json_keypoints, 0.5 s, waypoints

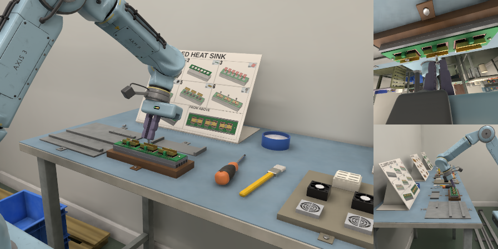R 458 -122 72, -43 0 -90, -2 -100 0, 8. Base. Camera -156 -639 335, 81 52 -28, 54 -84 2
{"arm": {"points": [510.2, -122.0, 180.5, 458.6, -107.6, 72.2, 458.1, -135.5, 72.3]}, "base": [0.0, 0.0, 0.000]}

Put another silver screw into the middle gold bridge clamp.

{"arm": {"points": [520.0, -121.0, 164.9, 459.3, -108.4, 61.3, 459.1, -133.9, 61.5]}, "base": [0.0, -0.1, 0.000]}
